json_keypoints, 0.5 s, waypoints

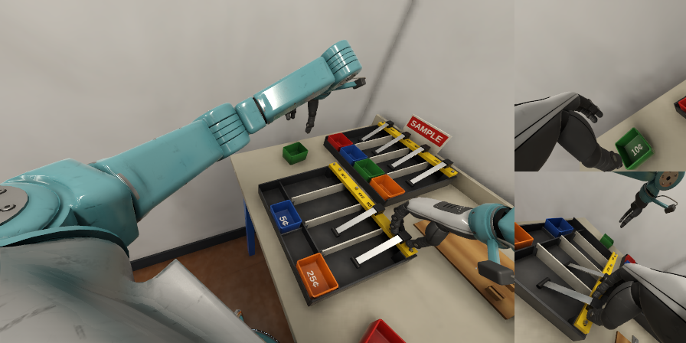R 488 -103 79, -2 0 -100, 58 82 -1, 18, tips 15 29 125, 22 62 126, 4 63 125. L 651 252 151, -1 0 -100, -44 -90 0, 71, tips 15 -4 124, 21 -90 125, 4 -90 125. Base. Camera 140 47 487, 56 40 -72, 58 -81 0
{"right": {"points": [489.9, -102.2, 199.3, 476.5, -118.2, 79.5, 498.7, -86.9, 79.0], "thumb": [14.9, 29.1, 124.6], "index": [22.2, 62.3, 126.1], "middle": [3.7, 62.8, 125.3]}, "left": {"points": [651.5, 251.3, 271.4, 630.7, 210.9, 151.4, 671.1, 292.4, 151.4], "thumb": [15.4, -4.0, 124.4], "index": [21.4, -90.2, 125.5], "middle": [4.0, -89.7, 125.3]}, "base": [0.0, 0.0, 0.000]}

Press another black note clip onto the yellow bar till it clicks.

{"right": {"points": [489.8, -102.1, 199.2, 472.9, -123.1, 79.6, 502.1, -82.0, 78.9], "thumb": [14.9, 23.9, 124.6], "index": [21.0, 69.5, 125.0], "middle": [3.7, 69.3, 125.3]}, "left": {"points": [651.4, 251.2, 271.4, 630.5, 210.7, 151.4, 671.0, 292.4, 151.4], "thumb": [15.5, -4.3, 124.4], "index": [21.4, -89.5, 125.4], "middle": [4.1, -89.9, 125.3]}}
